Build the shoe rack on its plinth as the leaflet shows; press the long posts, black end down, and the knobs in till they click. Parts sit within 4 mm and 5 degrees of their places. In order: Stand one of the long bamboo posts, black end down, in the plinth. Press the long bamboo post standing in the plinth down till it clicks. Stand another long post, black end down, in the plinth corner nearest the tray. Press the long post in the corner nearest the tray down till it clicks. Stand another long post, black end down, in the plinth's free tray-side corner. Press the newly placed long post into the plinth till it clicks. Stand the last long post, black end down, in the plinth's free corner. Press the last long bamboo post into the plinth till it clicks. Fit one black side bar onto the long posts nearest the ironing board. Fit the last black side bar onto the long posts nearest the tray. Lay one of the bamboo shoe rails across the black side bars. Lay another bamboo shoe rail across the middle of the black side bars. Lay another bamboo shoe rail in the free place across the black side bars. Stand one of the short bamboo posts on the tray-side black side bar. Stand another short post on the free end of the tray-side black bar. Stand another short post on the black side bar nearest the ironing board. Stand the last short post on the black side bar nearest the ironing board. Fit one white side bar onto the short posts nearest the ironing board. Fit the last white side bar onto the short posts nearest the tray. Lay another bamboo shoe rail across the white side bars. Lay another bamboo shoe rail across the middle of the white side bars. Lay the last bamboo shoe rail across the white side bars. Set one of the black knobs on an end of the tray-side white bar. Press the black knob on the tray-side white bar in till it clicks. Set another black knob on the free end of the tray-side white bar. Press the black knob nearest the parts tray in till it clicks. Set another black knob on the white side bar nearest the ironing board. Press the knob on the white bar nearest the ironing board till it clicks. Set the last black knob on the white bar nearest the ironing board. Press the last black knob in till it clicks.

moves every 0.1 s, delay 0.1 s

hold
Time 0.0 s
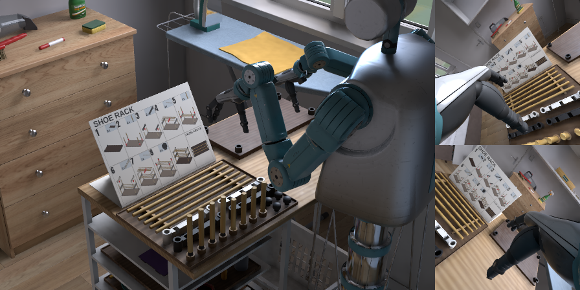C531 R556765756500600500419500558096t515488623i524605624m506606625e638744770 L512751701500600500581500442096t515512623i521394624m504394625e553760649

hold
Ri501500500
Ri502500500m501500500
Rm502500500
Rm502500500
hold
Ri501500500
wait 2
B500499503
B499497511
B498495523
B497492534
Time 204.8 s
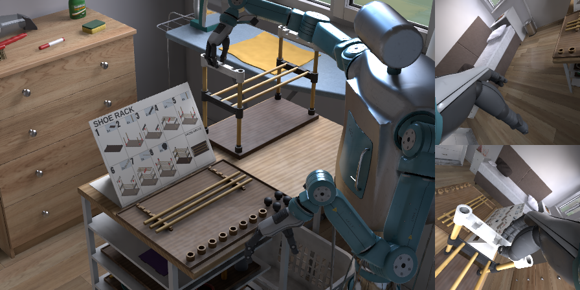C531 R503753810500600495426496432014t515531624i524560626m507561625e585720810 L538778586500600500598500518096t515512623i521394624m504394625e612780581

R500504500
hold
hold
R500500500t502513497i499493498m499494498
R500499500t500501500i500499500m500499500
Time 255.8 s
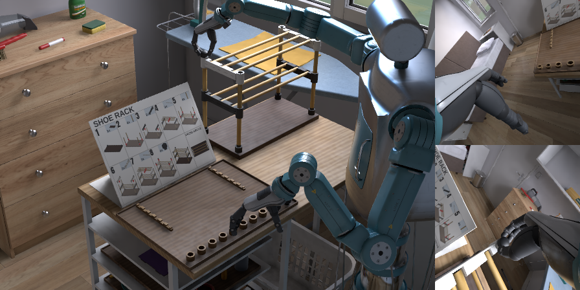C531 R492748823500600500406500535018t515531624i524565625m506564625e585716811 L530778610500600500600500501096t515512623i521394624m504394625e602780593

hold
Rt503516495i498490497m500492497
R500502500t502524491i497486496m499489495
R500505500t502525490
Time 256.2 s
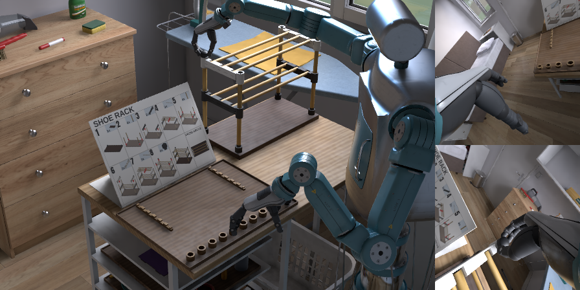C531 R492748823500600500406500535018t516531624i524565625m507564625e585716811 L530778610500600500600500501096t515512623i521394624m504394625e602780593

R500506500m499489495
R501507500
R500509501
R500511501
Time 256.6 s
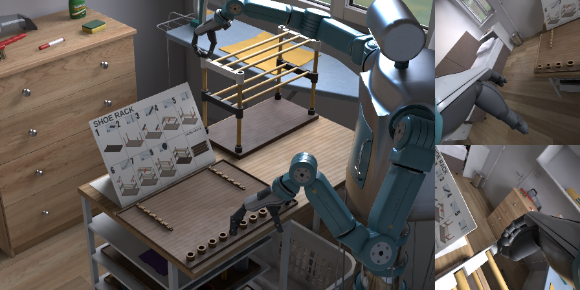C531 R492749822499600500406499535017t516532624i523565626m506563624e586717811 L530778610500600500600500501096t515512623i521394624m504394625e602780593

R500513501
hold
hold
hold
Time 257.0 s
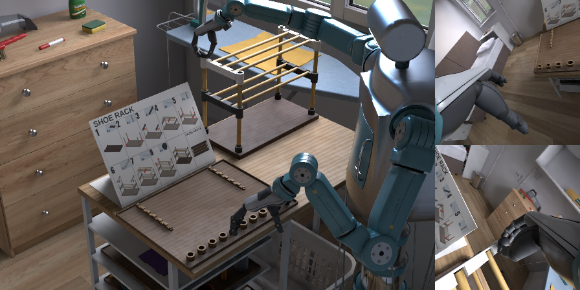C531 R492749822498600500406498535017t516531624i523564625m506563624e586717812 L530778610500600500600500501096t515512623i521394624m504394625e602780593

R501513503500500497500t501516495i499492497m500494498
R501513504500500496500t500503500i500499500m500499500
R501512503t500499500i500501500m500501500
R500509502t500499500i500502501m500502501
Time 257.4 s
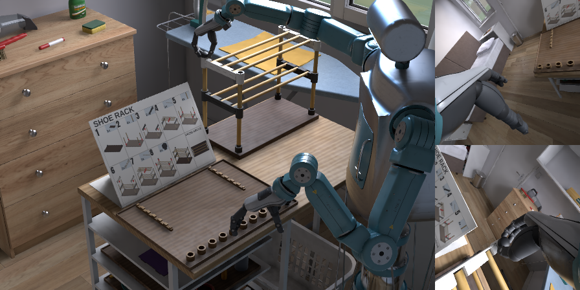C531 R492750823500600501406500535019t515529624i524565625m506562622e585717811 L530778610500600500600500501096t515512623i521394624m504394625e602780593

Rt500500499i500502500m500504502
Rt500499500i500503500m500505503
Rt500496500i500505500m500510504
Rt500495500i500504500m501512505
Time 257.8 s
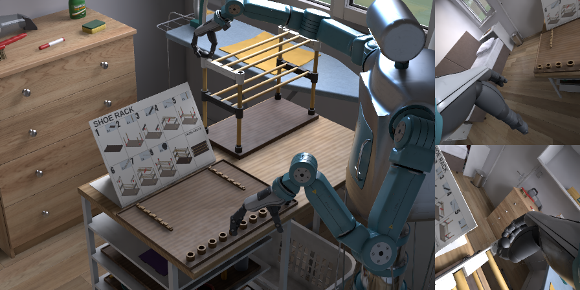C531 R492750823500600501406500535023t515527624i523568626m506562621e585717811 L530778610500600500600500501096t515512623i521394624m504394625e602780593

R501507501499501498500m501515505
Rm501515505
R500503501m501515505
R499494500500499499500t500499501i500501500m500509503
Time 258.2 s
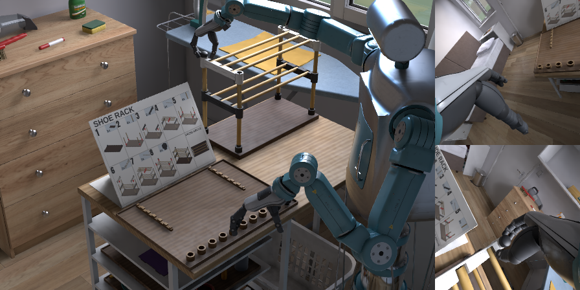C531 R492751823502600500407502535036t515522624i524571626m507576626e585717811 L530778610500600500600500501096t515512623i521394624m504394625e602780593

R500483494500497500500t500498500i500502499m500497499
R500480487500496500500i500502500m500493499
R501485478500493500500m500494499
R503493470500489500500
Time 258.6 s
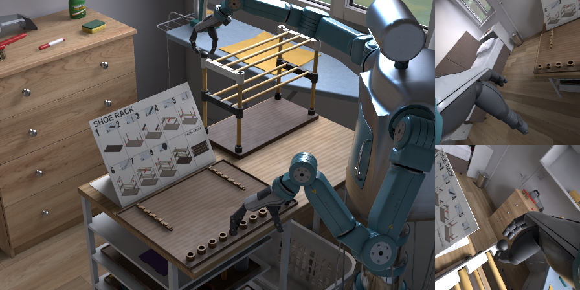C531 R492744819502600500405502531038t515521624i524573625m507575626e584715810 L530778610500600500600500501096t515512623i521394624m504394625e602780593

R508503461500486500500
R511512454500483500500e512503508
R514521450500481500500e512506508
R518526449499479499500
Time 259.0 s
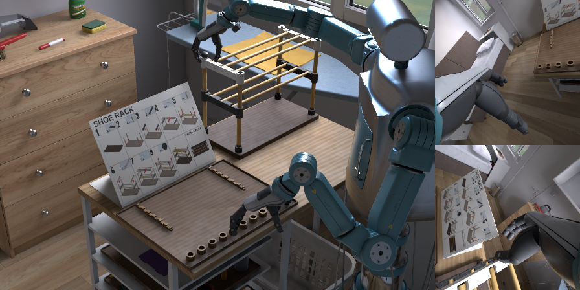C531 R495747802501600501400501509038t515520624i524573626m507574626e587716812 L530778610500600500600500501096t515512623i521394624m504394625e602780593

R521530450499479499500
R523531451499479500500
R525533453499478500500
R527533454499478499500
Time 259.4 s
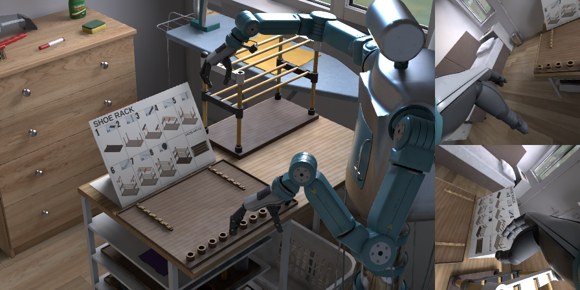C531 R505760780501600502403501477038t515520624i524573626m507574626e592721815 L530778610500600500600500501096t515512623i521394624m504394625e602780593

R528534455500478499500
R529534455500478499500
R529533456499478500500e500509499
R529533456499479500500e496508497
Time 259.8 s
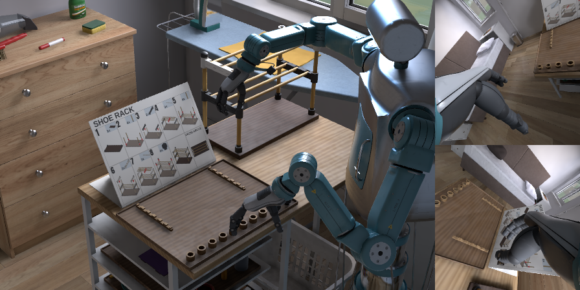C531 R517774760501600502416502446038t515520624i524573626m507574626e594725816 L530778610500600500600500501096t515512623i521394624m504394625e602780593

R529533456499479499500
R529533456499478499500
R529533456500478500500
R529533456500479500500
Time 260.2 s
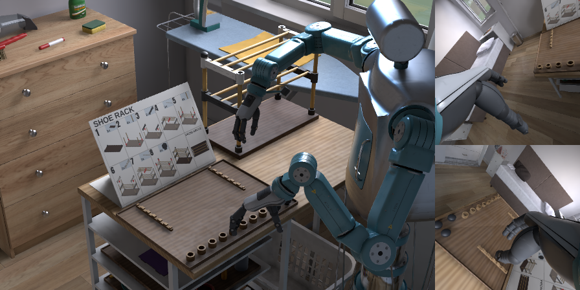C531 R529788741501600502437502422038t515520624i524573626m507574626e591730814 L530778610500600500600500501096t515512623i521394624m504394625e602780593

R529533456500479500500
R528534456500479500500
R527535458500479500500
R527535460499480499500e481520475
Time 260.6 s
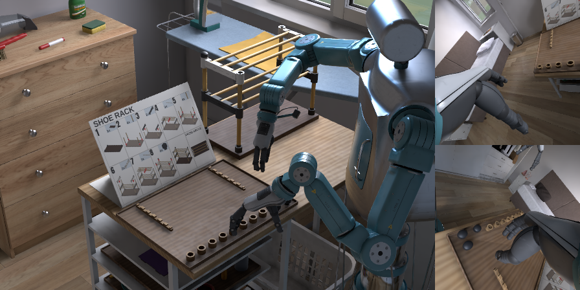C531 R542803721500600503465502406038t515520624i524573626m507574626e583739806 L530778610500600500600500501096t515512623i521394624m504394625e602780593

R523534466499483500500
R517532474500488500500
R511527484500492500500
R505520492500496500500
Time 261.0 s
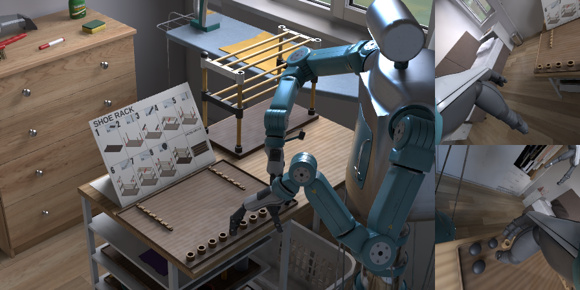C531 R551818708500600502487502401038t515520624i524573626m507574626e576748796 L530778610500600500600500501096t515512623i521394624m504394625e602780593

R502512497
R501506499500499500500
hold
R500501500
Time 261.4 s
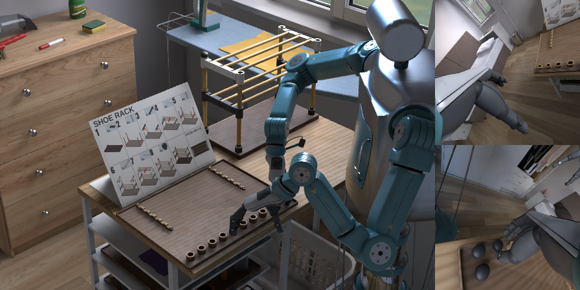C531 R552822706500600502490502400038t515520624i524573626m507574626e576751793 L530778610500600500600500501096t515512623i521394624m504394625e602780593

hold
hold
R500502499499501500500
R499505498498501500500
R499509499498500500500
